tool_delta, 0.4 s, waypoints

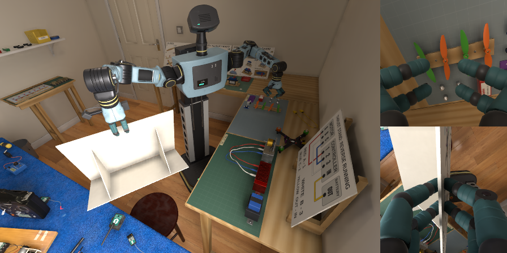R -292 408 517, -8 99 15, -43 -17 89, 0, tips 18 -6 130, 19 5 130, -19 5 130, -19 -7 130. L 541 675 1134, 0 100 0, -73 0 69, 29, tips 19 23 109, 19 -23 109, -19 -23 109, -19 23 109. Base. Camera 800, -5 62 78, 100 8 0

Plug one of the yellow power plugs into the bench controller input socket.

R501499500500500500500t500528482i500459460m501460462r500541463 L454401522500500449501t500500500i500500500m500499500r500500500 B500500500
